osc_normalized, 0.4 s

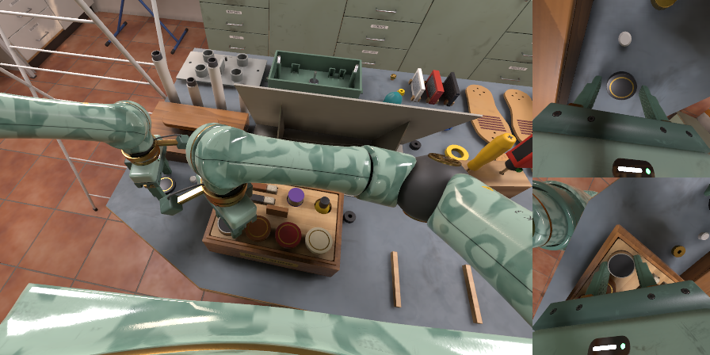R 306 99 92, -7 7 -100, 71 70 0, 43. L 421 293 14, -2 0 -100, -99 -15 2, 67. Base. Head 6 59. Camera 129 7 571, 51 5 -86, 10 -100 0

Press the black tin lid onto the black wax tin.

[0.000, 0.000, 0.000, 0.000, 0.000, 0.000, 0.32, 0.002, 0.001, 0.001, 0.000, 0.000, 0.000, 0.29, 0.000, 0.000, 0.000, 0.000, 0.000]
